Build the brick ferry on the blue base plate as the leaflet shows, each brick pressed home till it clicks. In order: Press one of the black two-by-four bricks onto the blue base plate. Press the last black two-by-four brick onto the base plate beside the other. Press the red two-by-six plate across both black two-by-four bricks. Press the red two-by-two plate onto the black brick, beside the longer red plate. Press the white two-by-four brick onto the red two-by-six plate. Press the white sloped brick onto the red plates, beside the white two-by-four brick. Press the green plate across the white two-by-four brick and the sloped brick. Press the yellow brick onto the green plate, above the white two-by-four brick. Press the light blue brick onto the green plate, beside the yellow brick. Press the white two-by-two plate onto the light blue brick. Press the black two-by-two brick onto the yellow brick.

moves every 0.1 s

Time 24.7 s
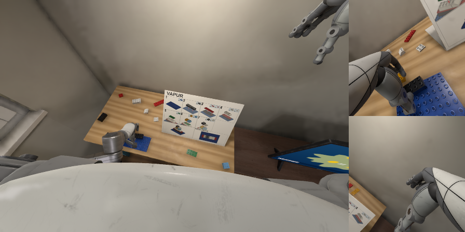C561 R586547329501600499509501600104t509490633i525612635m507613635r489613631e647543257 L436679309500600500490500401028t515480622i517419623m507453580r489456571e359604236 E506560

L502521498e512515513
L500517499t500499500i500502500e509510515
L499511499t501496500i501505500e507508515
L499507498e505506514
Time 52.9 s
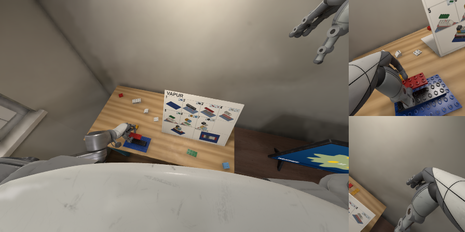C561 R586547329501600499509501600104t509490633i525612635m507613635r489613631e647543257 L432676306526596494478500402013t516470622i519429624m507451568r489453560e352591230 E506560

L495511477500503499500e500500504
L498512488t501493498i500507498e503506511
L499508495t501495499i500505499m500500501e503506517
L499503498499500500500m500501502r500501502e501504520
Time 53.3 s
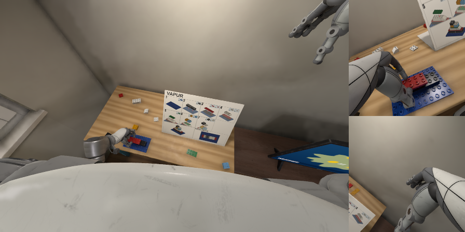C561 R586547329501600499509501600104t509490633i525612635m507613635r489613631e647543257 L431680301527596494476500403013t516470622i518429624m507451568r489453560e352591225 E506560

L500501498e500503521
Lm500501502r500501502
hold
L500503498502499500500
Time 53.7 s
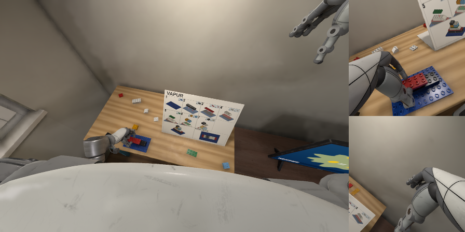C561 R586547329501600499509501600104t509490633i525612635m507613635r489613631e647543257 L432679301526596493476500403013t516470622i518429624m507453570r489454562e352591225 E506560

L500505498504498500500t501496499i501504498m500500501r500500501
L500505497m500500502
L500505497r500501502
L500505499
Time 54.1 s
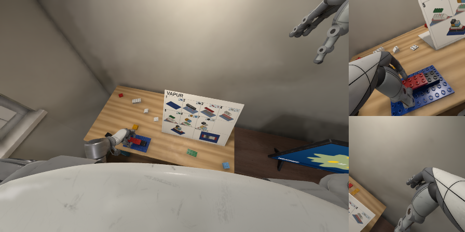C561 R586547329501600499509501600104t509490633i525612635m507613635r489613631e647543257 L431681301526596497478503403013t516470622i518429624m507453572r489455564e354594221 E506560

L500506499i500505498
Lm500500499r500500499
Lt501495499r500499499
Lt501494498i501506498m500500498r500499498
Lt501493498i501507498m500499498r500499498
Lt501491498i501509497m500499498
